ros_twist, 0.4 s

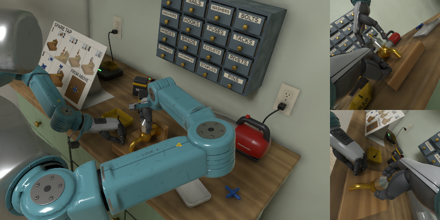R 518 -61 133, 0 -1 -100, 62 78 -1, 52, tips 15 13 124, 23 80 125, 7 80 125. L 462 8 49, 42 -24 -87, -75 45 -48, 0, tips 15 -49 121, 24 -51 126, 6 -51 125. Base. Camera -94 -546 713, 69 47 -55, 61 -78 11

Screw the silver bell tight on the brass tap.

right_twist: {linear: {x: 0.001, y: 0.000, z: 0.000}, angular: {x: 0.00, y: 0.00, z: 1.71}}
right_gripper: {position: 0.052}
right_thumb: {thumb_x: 0.000, thumb_y: 0.000, thumb_z: 0.000}
right_index: {index_x: 0.000, index_y: 0.000, index_z: 0.000}
right_middle: {middle_x: 0.000, middle_y: 0.000, middle_z: 0.000}
left_twist: {linear: {x: 0.000, y: 0.000, z: 0.000}, angular: {x: 0.00, y: 0.00, z: 0.00}}
left_gripper: {position: 0.000}
left_thumb: {thumb_x: 0.000, thumb_y: 0.000, thumb_z: 0.000}
left_index: {index_x: 0.000, index_y: 0.000, index_z: 0.000}
left_middle: {middle_x: 0.000, middle_y: 0.000, middle_z: 0.000}
cmd_vel: {linear: {x: 0.000, y: 0.000}, angular: {z: 0.000}}
